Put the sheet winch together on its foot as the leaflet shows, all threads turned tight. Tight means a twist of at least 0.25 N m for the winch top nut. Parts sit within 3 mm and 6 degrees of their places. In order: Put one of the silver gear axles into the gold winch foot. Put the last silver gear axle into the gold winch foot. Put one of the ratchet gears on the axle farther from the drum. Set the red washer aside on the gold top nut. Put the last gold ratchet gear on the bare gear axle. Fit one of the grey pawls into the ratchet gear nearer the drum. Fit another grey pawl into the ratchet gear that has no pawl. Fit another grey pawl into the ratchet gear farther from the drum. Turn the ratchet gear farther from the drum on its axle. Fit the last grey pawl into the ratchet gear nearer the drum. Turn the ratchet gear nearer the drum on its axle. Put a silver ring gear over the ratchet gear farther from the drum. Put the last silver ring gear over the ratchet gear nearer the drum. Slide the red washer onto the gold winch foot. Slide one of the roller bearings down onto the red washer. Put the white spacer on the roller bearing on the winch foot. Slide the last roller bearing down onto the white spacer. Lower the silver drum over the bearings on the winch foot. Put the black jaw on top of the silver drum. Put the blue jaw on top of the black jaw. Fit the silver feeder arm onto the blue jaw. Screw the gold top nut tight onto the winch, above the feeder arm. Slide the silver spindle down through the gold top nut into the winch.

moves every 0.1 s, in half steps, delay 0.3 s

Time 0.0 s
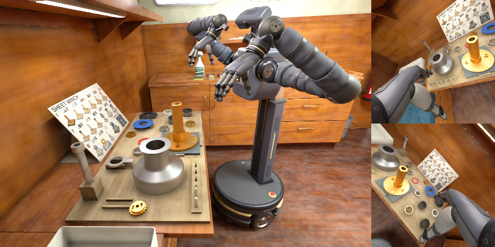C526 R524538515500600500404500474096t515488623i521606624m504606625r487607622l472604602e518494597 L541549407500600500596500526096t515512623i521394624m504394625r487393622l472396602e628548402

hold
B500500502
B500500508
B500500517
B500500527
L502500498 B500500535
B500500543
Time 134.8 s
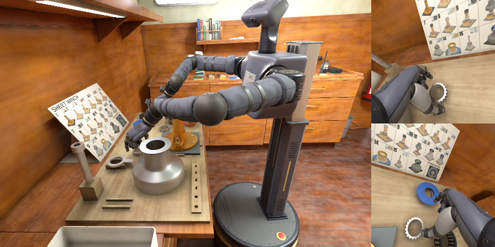C526 R464607496494599487410500543053t515500624i515593626m507544574r490541566l479539559e511547568 L443614436491598519590500543053t515500624i515407626m507457574r490460566l478461560e517549374

hold
hold
R500500500
hold
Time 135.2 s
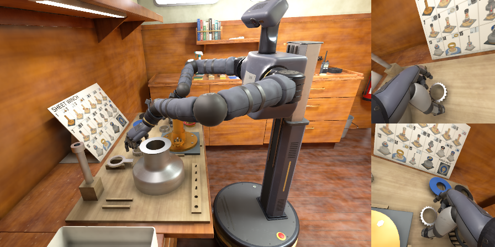C526 R468614491492598480407500537053t515500624i515593626m507544574r490541566l479539559e512551569 L443614436491598519590500543053t515500624i515407626m507457574r490460566l478461560e517549374

hold
R500510502t500505500i500496500 L498508500t500495500i500503500
R499518504502500500500 L498518500
R499520504t500505500i500496500 L500522500i500504500
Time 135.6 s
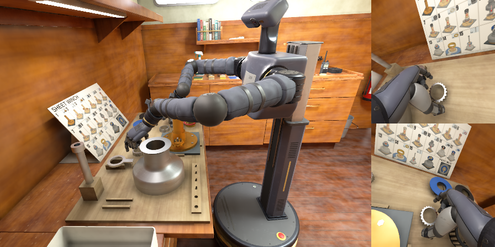C526 R468614491493598480407500537053t515500624i515593626m507544574r490541566l479539559e512551569 L443614436491598519590500543053t515500624i515407626m507457574r490460566l478461560e517549374

R498518502t500505500i500496500 L500520500500498498500t500496500i500503500
R500516500t500505500i500496500 L500514500t500496500i500504500
R500510500t500505500i500496500 L500510500500500500500t500496500
R500504500t500504500i500496500 Lt500496500i500504500
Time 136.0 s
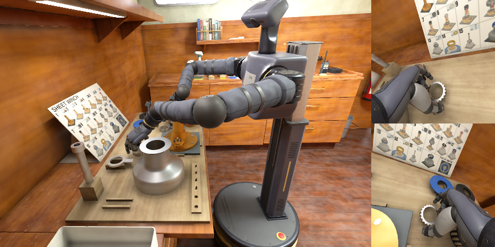C526 R467618492493598481407500537045t515506624i515588626m507544574r490541566l479539559e512553569 L442618436491598519590500543046t515495624i515411626m507457574r490460566l478461560e517551374

Rt500504500i500496500 Lt500496500i500504500
Rt500504500i500496500 Lt500496500i500504500
Rt500499500i500495500 Lt500496500i500504500
Ri500495500 Lt500501500i500504500
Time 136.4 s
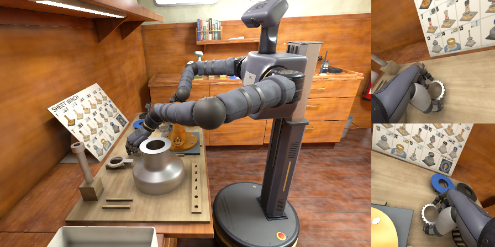C526 R467620492492598481407500537038t515510624i515583626m507544574r490541566l479539559e512554569 L442620436491598519590500543039t515490624i515416626m507457574r490460566l478461560e517552375

Rt500499500i500499500 Li500504500
Rt500506500i500496500 Li500501500
Rt501511499i501492499m500500497r500500497l500500498 Lt500495500i500504500
Rt501514499i501488498l501500497 Lt500489499i501509499m500500497r500500497l501500497
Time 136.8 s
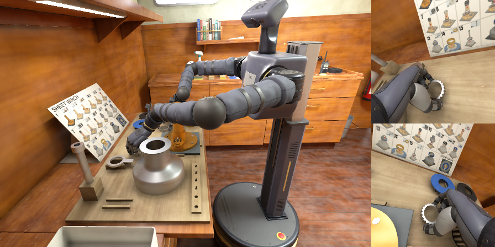C526 R467620492492598481407500537036t515510624i515579626m507544574r490541566l479539559e512554569 L442620436491598519590500543036t515489624i515420626m507457574r490460566l478461560e517552375

Rm500500497 Lt500486499i501512498
R502496498t500514499i501486498m500500497r500500497l501501497 Lt501487499m500500497r500500497
R507480495m500500497e498484500 Lt501485498i501514498m500500497r500500497l501500497
R516458488498502500500m500500497r500500497l500500498e496472497 Lm500500497r500500497
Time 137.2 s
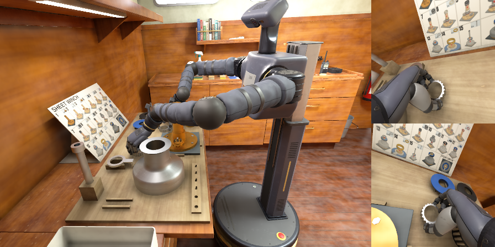C526 R467620492492598481407500537033t515513624i515578625m507544571r490541563l479539557e512554569 L442620436491598519590500543033t515487624i515422625m507456571r490460564l479461557e517552375

R541438469498504500500t501514498m500500497r500500497l500500498 Lm500500497r500500497
R567428451498506498500 Lm500500497r500500497l500500498
R583428439498508498500m500500497r499501497l500501498
R584436433498510498500e468472427 Lm500500497r500499498l500499498e500502500
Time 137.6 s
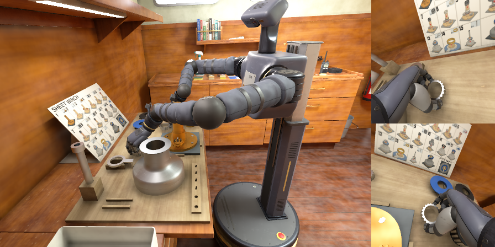C526 R471612489492598480408500538033t514513625i515578625m507544567r491540560l479540554e511550567 L442620436491598519590500543032t515486624i515422625m507456568r490460560l479461555e517552375

R569468427502510500500e465488404
R546504430504510503500m500501498r500501499l500501499e470506399
R523528453e483516433 Lm500499498r499499499l500499499
R506534483502502500500
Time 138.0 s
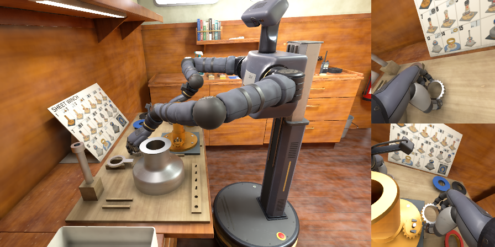C526 R488600475491598480410501544032t515513624i515578625m507544564r490541557l479541552e504545552 L443620436491598519590500543032t515486624i515422625m507456565r491460558l479460552e517552375

R502522500r500501499
Lr500499499l500499499
hold
R500500500
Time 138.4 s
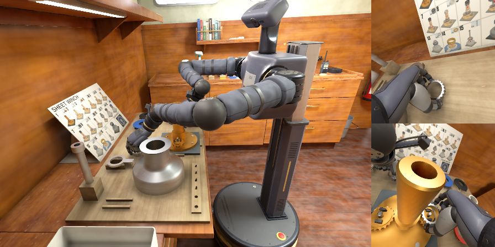C526 R490606469490598482412500547033t515513624i515578625m507545563r490542556l478542551e502548543 L442620436491598519590500543033t515486624i515422625m507455563r490459557l479459552e517552375

Lr500498499
hold
hold
R500500498498500500500
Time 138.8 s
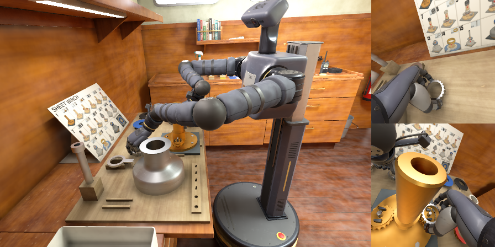C526 R490606469490598482412500547033t515513624i515578625m507545563r490543556l478542551e502549544 L442620435491598519590500543033t515486624i515422625m507455563r490458556l478458551e517552375

R499504496
R498504498
R500504500
R502504500
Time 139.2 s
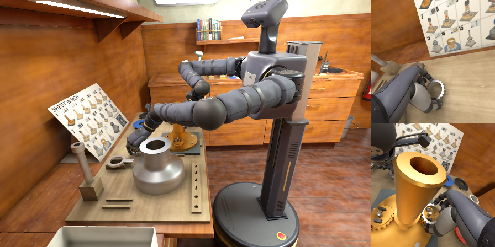C526 R490606469490598481412500547033t515513624i515578625m507545563r490543556l478542551e502549544 L442620436491598519590500543033t515486624i515422625m507455563r490457556l478458551e517552375

R502508500
R500508500
R500510500
hold
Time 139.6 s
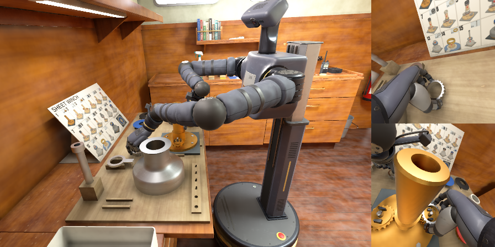C526 R490607469490598481412500547033t515513624i515578625m507545563r490543556l478542551e502550544 L442620436491598519590500543033t515486624i515422625m507455563r490457556l478458551e517552375

hold
hold
Rt501507500i501493500
R500502500t500501500i500499500
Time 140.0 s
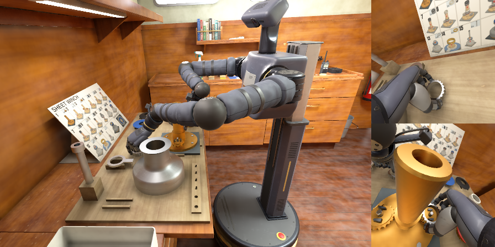C526 R490608468490598481412500547033t515513624i515578625m507545563r490543556l478542551e502550544 L442620436491598519590500543033t515486624i515422625m507455563r490457556l478458551e517552375

Rt500498500i500501500
R500498500498498500500t500497500i500502500 L500496500
R502488502496490501500t500496500i500503500 L508482499500506500500
R501480506494478503500t500493500i500509500m500499503r500499502l500499501 L520464499500514500500e513474476
